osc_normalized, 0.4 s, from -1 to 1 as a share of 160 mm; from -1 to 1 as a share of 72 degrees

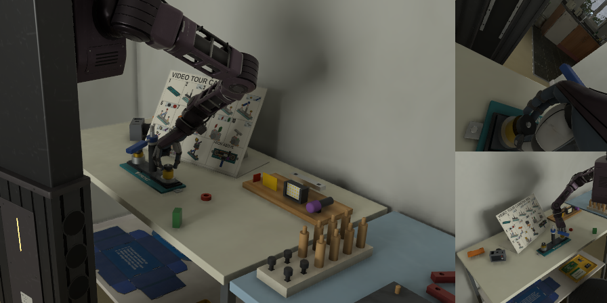R 333 -10 66, 0 0 -100, -76 65 0, 27, tips 13 19 104, 20 58 106, 6 59 106, -8 34 55, -18 33 50. Base. Camera -731 -972 636, 77 54 -34, 58 -81 3

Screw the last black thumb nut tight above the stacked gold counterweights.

[0.003, 0.003, 0.002, 0.006, -0.001, -0.075, 0.79, -0.001, 0.023, -0.005, 0.000, -0.022, 0.000, 0.000, -0.014, -0.004, 0.000, 0.000, 0.000, 0.000, 0.000, 0.000, 0.000, 0.000, 0.000]
